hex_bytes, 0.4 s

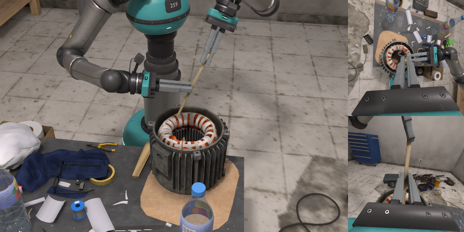R 43 644 988, 99 11 1, 1 1 -100, 10. L 92 548 985, -35 87 -34, -93 -37 0, 5. Camera 1000, 0 61 80, 100 0 0

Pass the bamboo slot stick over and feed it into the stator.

7F58017FA800800800A0E800800800800800800FED
